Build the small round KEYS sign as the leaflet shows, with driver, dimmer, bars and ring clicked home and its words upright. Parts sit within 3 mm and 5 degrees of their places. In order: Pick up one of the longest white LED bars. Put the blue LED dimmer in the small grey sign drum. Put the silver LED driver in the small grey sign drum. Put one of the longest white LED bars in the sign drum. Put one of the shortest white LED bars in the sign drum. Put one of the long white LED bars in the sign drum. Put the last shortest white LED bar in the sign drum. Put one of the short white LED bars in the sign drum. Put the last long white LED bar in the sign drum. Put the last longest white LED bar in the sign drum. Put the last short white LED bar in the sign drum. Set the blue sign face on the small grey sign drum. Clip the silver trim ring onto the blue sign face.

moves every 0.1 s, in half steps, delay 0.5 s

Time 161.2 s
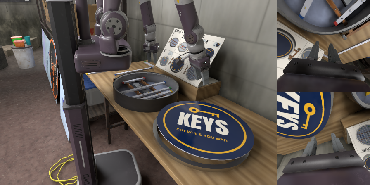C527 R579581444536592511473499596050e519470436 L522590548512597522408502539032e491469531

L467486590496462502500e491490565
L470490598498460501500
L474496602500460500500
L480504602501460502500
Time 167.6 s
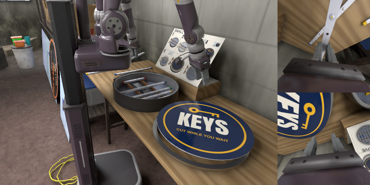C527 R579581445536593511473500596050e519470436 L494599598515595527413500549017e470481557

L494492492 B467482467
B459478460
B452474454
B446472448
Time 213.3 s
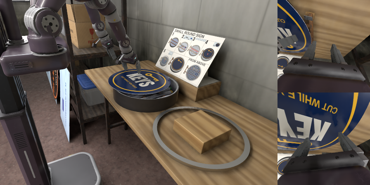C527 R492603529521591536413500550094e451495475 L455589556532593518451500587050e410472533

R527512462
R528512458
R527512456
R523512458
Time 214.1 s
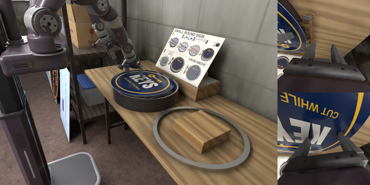C527 R497607523521590537413500549093e453502470 L455589556532593518451500587050e410473533

hold
R502512488
R502512484
R503514481
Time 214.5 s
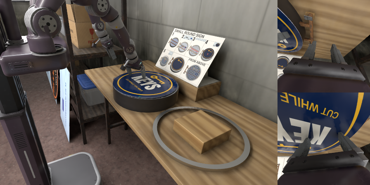C527 R500607520521590537413500549093e454503467 L455589556533593518451500587050e410473533

R503514481
R503514481
R503512481
R501500487498500501500
R501484491
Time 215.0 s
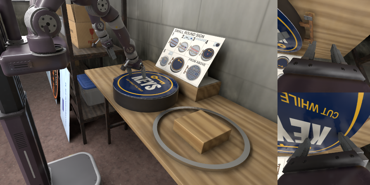C527 R501607519521590537413500550094e454503466 L455589556533593518451500587050e410473533

R501456497
R497442497
R495458498
hold
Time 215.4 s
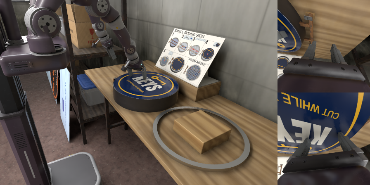C527 R502607516521590537413500550093e455503465 L455589556533593518451500587050e410473533

hold
hold
hold
hold
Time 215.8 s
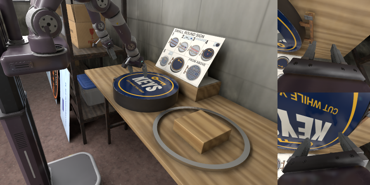C527 R502601515521591537413500550094e454497464 L455589556532593518451500587050e410472533

R506492469500502500500 L484506520
R515486439500504500460 L473514544
R521482417500504500460 L461522562502500499500
R527482404500504500460 L457526568
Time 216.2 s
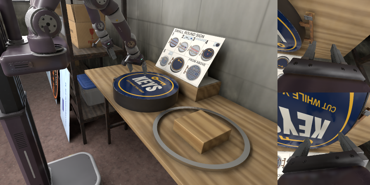C527 R502599516521591537413500550094e454496464 L455589556532593518451500587050e410472533

R529482399500506500488 L463526561
R528486397498508501500 L472524547
R527492395498506501500 L484514524
R526498393498506501500 L495502509
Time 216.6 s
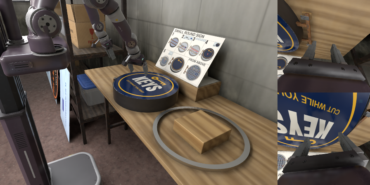C527 R503598510521591537414500551088e454494460 L453591561532593518452500587050e410473536

R528502392498506501500e515498453 Le499502498
R529508394498506501500e522500456 Le498502496
R528518397498506501500e522510456
R527526400497508499500e522522456
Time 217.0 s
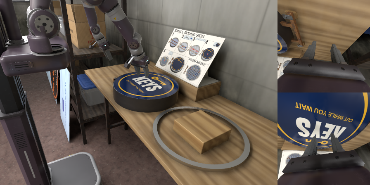C527 R510594489523591536416500554045e453492447 L445597573533593517452501588050e409477547

R526534402
R525540405497506499500
R524546407500506500500
R523548412500506500500
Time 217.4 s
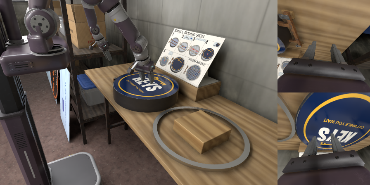C527 R516594468523591535418499557045e456492437 L445597574533593518452500587050e408478548

R519544422497506499500
R515532439
R507518466
R500506489500502500500
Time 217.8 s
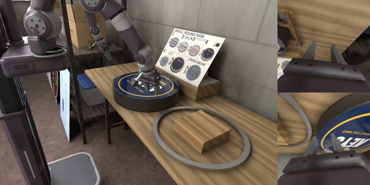C527 R522601447525591533420500561045e460498427 L445597574533593518452500587050e408478548

hold
hold
hold
hold
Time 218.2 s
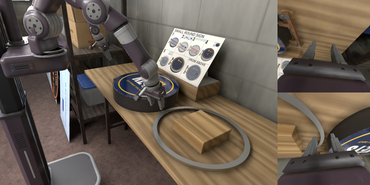C527 R526610431526591532422500563045e465506419 L445597574533593518452500587050e408478548

R498498501
L498498501
hold
R498498501
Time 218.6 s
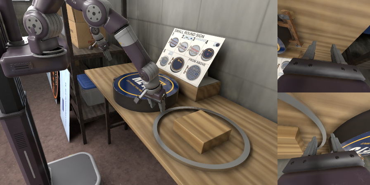C527 R526611430526591532423500564045e465508418 L445597574533593518452500587050e408478548

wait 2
R515516520
R531538537497500499500
R535552542 L498500501
R530554535
R518552523
R507544510
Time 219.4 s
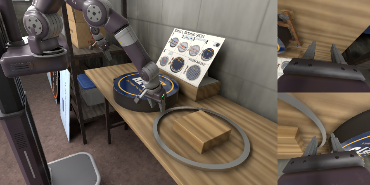C527 R527612430526591532423500564045e465507419 L445597574533593518452500587050e408478548

R502524504
R498508501
hold
hold
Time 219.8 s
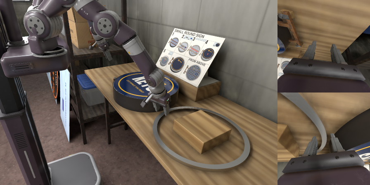C527 R534623439526592531423500564045e471517423 L445597574533593518452500587050e408478548

hold
R498498501500500500460
R498498501500500500460
R497498499500500500475
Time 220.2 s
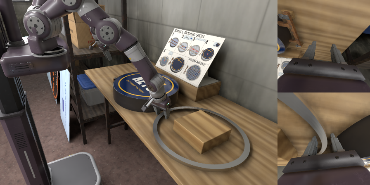C527 R535628439526591531423501564045e473523424 L445597574533593518451500587050e408478548

hold
R497478499
R498446501
R500412500
R496392502
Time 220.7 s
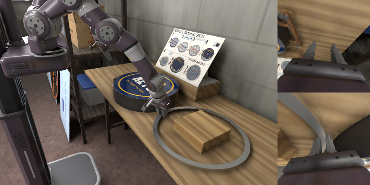C527 R535628439526591531423500564018e473524424 L445597574533593518452500587050e408478548

R476396515500500500500
R446416536
R422438552501500502500
R410452560501500502500
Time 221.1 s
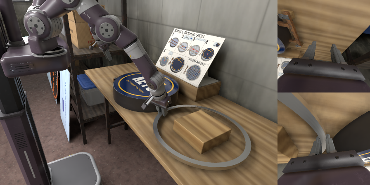C527 R535623439526591531423500564018e472519424 L445597574533593518452500587050e408478548

R408460565501500502500e444440532 Le499500498
R407466568503500501500
R411470572503500501500
R414476580501500502500
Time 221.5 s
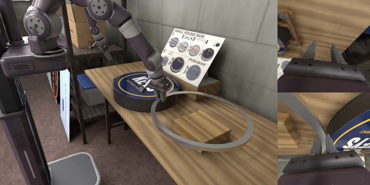C527 R528602444527591531424501565018e462497427 L445597574533593518451500587050e408478548

R422480587502500504500
R429486593
R438490600503500501500
R447494605503502501500
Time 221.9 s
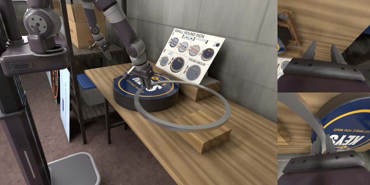C527 R509594458527591531425500566018e449486434 L445597574533593518451500587050e408478548

R455498608
R463500611503500501500
R472502614e502500540 Le507498506
R479504615502500499500
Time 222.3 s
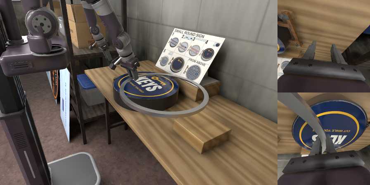C527 R495591474526592531426498568018e443482440 L445597574533593518451500587050e408478548

R486506621502502499500
R489508622
R492514603502500499500
R492526573e507526569
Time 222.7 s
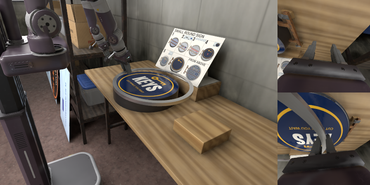C527 R486591496526592531428497569018e442480454 L445597574533593518451500587050e408478548

R494522542502500499500e498534531
R496508517e497520508
Re496510500 Le501502502
hold
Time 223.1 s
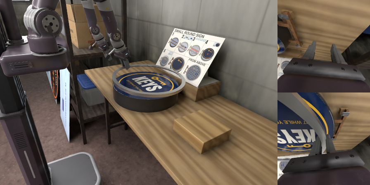C527 R483593521525592531429495570018e447480475 L445597574533593518451500587050e409478548

R499498498499500498500
hold
R498500496
hold
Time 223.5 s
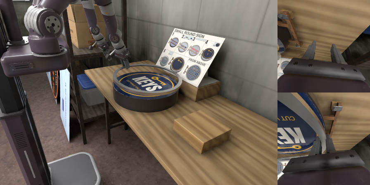C527 R482597532525591532429495570018e448484484 L445597574533593518451500587050e408478548

R498498494499500498500
hold
R498498496
hold
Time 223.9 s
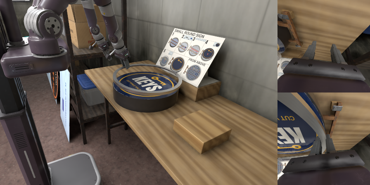C527 R482597532525591532429495570018e447485483 L445597574533593518451500587050e408478548

hold
hold
hold
R497516493500500500500
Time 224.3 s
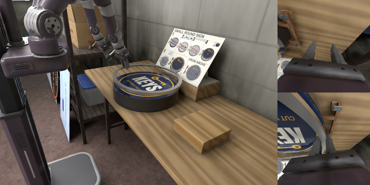C527 R482597532525591532429495570018e447485483 L445597574533593518452500587050e408478548

R494534492502498504500
R494538492
R497528493
R493518499
R489510505
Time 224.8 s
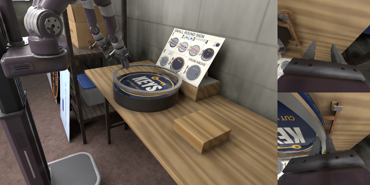C527 R482597532525591532429495570018e447485483 L445597574533593518452500587050e408478548

R487508505499500498500
R490508507 L504498498
R494512502498500496500 L534498499501498497500
R496516500498500496513 L568498502503496497460
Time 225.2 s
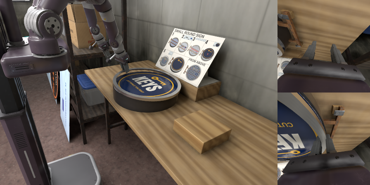C527 R481605531523592533429493570018e447493482 L445597574533593518452500587050e408478548

R497512499 L593498504502494495460
R498506496 L606500505502492495465
R503482492 L616500503502492495500
R510458483499502503500 L618498496502492495500
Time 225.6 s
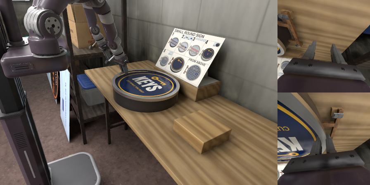C527 R480607532525591532429495570018e446495484 L446597574533593518451500587050e410479548

R532458458500504500500 L614496482504494494500
R553478430499506498469 L604496464
R564492414499508498500 L579498436503502497500
R567498411500510500500 L553504410501504497500
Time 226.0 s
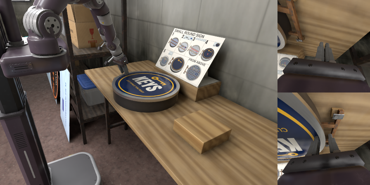C527 R479608533526591532428496570031e446496484 L463598576534592521448500585000e416483545

R565498414499510498500 L516508393499506498500
R564498414499508498500 L488508390498508501500
R564498414499508498500 L478506403498508501500
R564498416499510498500 L481506424498506501500
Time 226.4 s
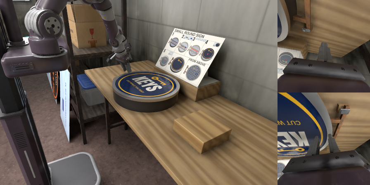C527 R486602525527591530430497571020e449489479 L487598573535590524444500583000e425494538

R567498417499510498500 L488506455
R567498417498508496500
R564498416497508497500
R563498419497510499500
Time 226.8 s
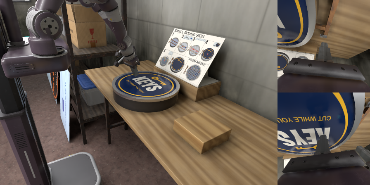C527 R502601505529591529435497576000e457490463 L492600550537590523448500585000e425496524

R563498419499510498500e548502460 Le496506500
R564498416498508496500e547502458
R564498416498508496500e545506457
R564498421499510498500e539512458
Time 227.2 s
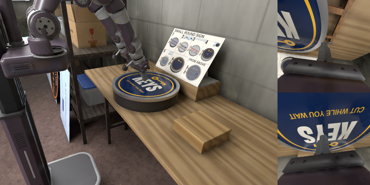C527 R515601489532591527440498580000e462491455 L490601542537590522450500586000e423497521

R552498432499508498500
R541498448497506499500
R521496472
R504498490499502498500
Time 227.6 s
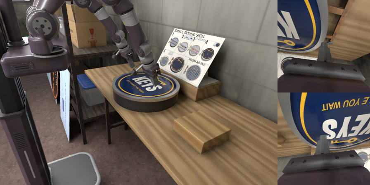C527 R529601472534591524444499583000e471492446 L490601542537590521450500586000e423497521

hold
hold
hold
R496498502
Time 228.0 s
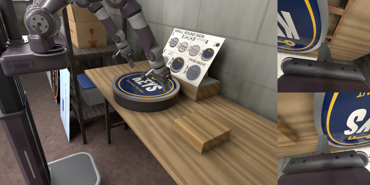C527 R541601457536591522449499586000e478494438 L490601542537591521450500586000e423497521

hold
hold
hold
hold
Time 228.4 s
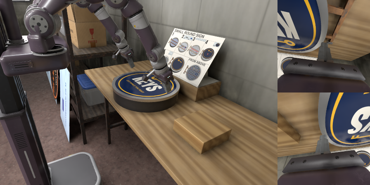C527 R541601456537591521450500586000e478494437 L490601542537591521450500586000e423497521

hold
L497510493501500502500
R498500501 L495522487
R499512503 L495528489
R497524503 L496526495
R497524503 L497520499
R496518502 L498514501
R496514500 L496510500
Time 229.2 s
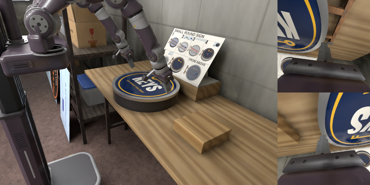C527 R541601456537591521450500586000e478494437 L490602542536591521450500586000e423498520

R496512500 L496510500
R496514500 L496518500
R496520500 L496522500499500503500
R497520499
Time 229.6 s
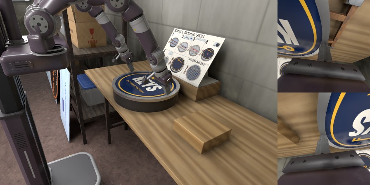C527 R542605456537591521450500586000e479498438 L490607540536591522450499586000e424503520

hold
hold
R496490500 L492486501501500502500
R492458497500500500500 L486452502500500500500
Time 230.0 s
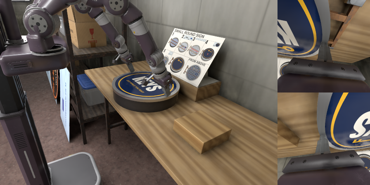C527 R541607457538590522450500586000e479500438 L490608540537590522450500586000e424504520

R483420485 L470414506
R462404471499500498540 L439402509499500498540
R445408458499500498540 L413410511500500500540
R440422451500500500540 L404428515500500500540
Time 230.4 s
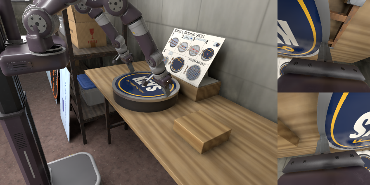C527 R541607457538590522450500586000e479501438 L490608540537590522450500586000e424504520

R447442457501500502540 L416448516501500502540
R460460467499500503540 L436464512501498502540
R479480481498500501521 L462482507499498503518
R491492493 L484494503
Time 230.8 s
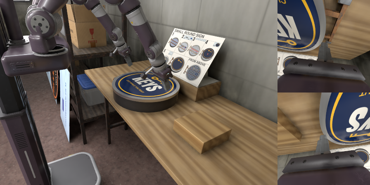C527 R539595454538590522450501586003e473488435 L484595541537590522450500587006e416490520

hold
R497498499
hold
hold
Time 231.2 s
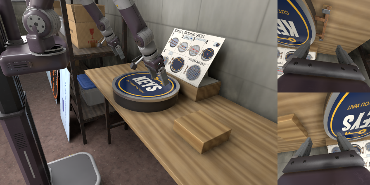C527 R528582445538590522450501586083e463476430 L467582544538590522450500587086e402478519

hold
R496498500 L496498502
hold
R497498499
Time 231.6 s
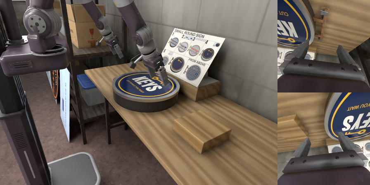C527 R527581444538590521450501586093e462475430 L466582544537590522450500586094e402476520

hold
hold
L497498499
hold
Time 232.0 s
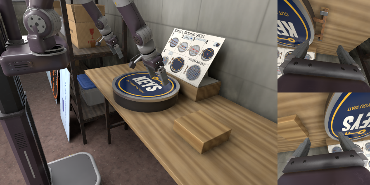C527 R527581444538590521450501586093e461475429 L465582544537590522450500586094e402476520

hold
hold
hold
hold
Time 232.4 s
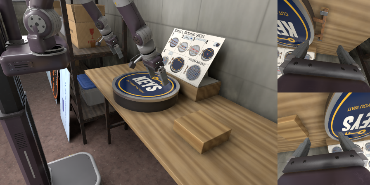C527 R527581444538590521450501586093e461475429 L465582544537590522450500586094e401476520

hold
hold
hold
hold
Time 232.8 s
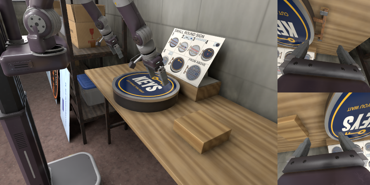C527 R527581444538590521450501586093e461475429 L465582544537590522450500586094e401476520

done
